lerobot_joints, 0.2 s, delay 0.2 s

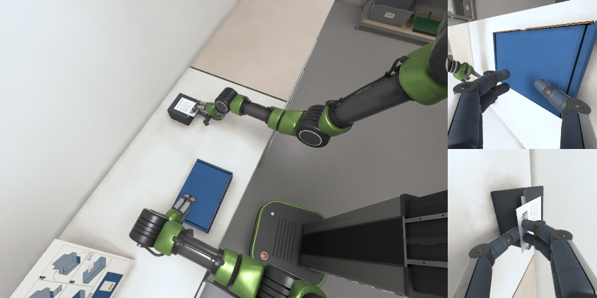R joints 17 13 67 3 -58 -7, 680 -381 80, 87 -16 -47, 46 -9 88, 0, tips 0 -8 145, 12 7 147, -12 7 146. L joints -7 17 80 4 -98 -94, 542 57 140, -16 -67 -72, 13 71 -69, 37, tips 0 27 145, 12 -27 147, -12 -27 146. Torso joints 805. Base. Camera 355 138 903, 16 -39 -91, -96 -29 -4
{"right_j1.pos": 16.7, "right_j2.pos": 13.3, "right_j3.pos": 67.3, "right_j4.pos": 2.9, "right_j5.pos": -58.5, "right_j6.pos": -7.3, "right_grip.pos": 0, "right_thumb_x.pos": 0.0, "right_thumb_y.pos": -8.3, "right_thumb_z.pos": 144.7, "right_index_x.pos": 11.5, "right_index_y.pos": 6.7, "right_index_z.pos": 146.6, "right_middle_x.pos": -11.5, "right_middle_y.pos": 6.8, "right_middle_z.pos": 145.8, "left_j1.pos": -7.4, "left_j2.pos": 17.0, "left_j3.pos": 79.6, "left_j4.pos": 3.6, "left_j5.pos": -98.2, "left_j6.pos": -93.8, "left_grip.pos": 29, "left_thumb_x.pos": 0.0, "left_thumb_y.pos": 27.4, "left_thumb_z.pos": 145.4, "left_index_x.pos": 11.5, "left_index_y.pos": -26.7, "left_index_z.pos": 146.5, "left_middle_x.pos": -11.5, "left_middle_y.pos": -26.7, "left_middle_z.pos": 146.3, "t1.pos": 805.2, "forward.pos": 0.0, "left.pos": 0.0, "turn_left.pos": 0.0}

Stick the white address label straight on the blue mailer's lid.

{"right_j1.pos": 16.7, "right_j2.pos": 11.8, "right_j3.pos": 75.3, "right_j4.pos": 2.7, "right_j5.pos": -65.1, "right_j6.pos": -6.9, "right_grip.pos": 0, "right_thumb_x.pos": 0.0, "right_thumb_y.pos": 0.5, "right_thumb_z.pos": 140.5, "right_index_x.pos": 11.5, "right_index_y.pos": -2.9, "right_index_z.pos": 142.6, "right_middle_x.pos": -11.5, "right_middle_y.pos": 0.0, "right_middle_z.pos": 143.3, "left_j1.pos": -7.4, "left_j2.pos": 16.8, "left_j3.pos": 79.9, "left_j4.pos": 3.6, "left_j5.pos": -98.3, "left_j6.pos": -93.8, "left_grip.pos": 30, "left_thumb_x.pos": 0.0, "left_thumb_y.pos": 27.2, "left_thumb_z.pos": 145.3, "left_index_x.pos": 11.5, "left_index_y.pos": -27.5, "left_index_z.pos": 146.5, "left_middle_x.pos": -11.5, "left_middle_y.pos": -26.8, "left_middle_z.pos": 146.3, "t1.pos": 805.1, "forward.pos": -0.1, "left.pos": 0.1, "turn_left.pos": 0.0}
